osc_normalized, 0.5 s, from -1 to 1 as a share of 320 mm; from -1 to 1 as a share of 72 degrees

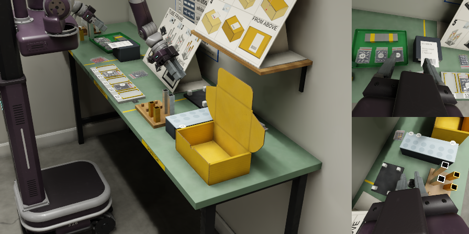R 450 -447 946, 33 -65 -68, -87 -49 5, 23. L 362 285 955, 74 -7 -67, -9 -100 0, 74. Base. Camera -277 -1923 1658, 38 79 -48, 90 -43 0

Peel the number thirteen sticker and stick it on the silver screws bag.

[0.018, 0.429, 0.055, 0.031, 0.024, 0.305, 0.55, 0.000, 0.002, -0.001, 0.000, 0.000, 0.000, -0.57, 0.000, 0.000, 0.000]
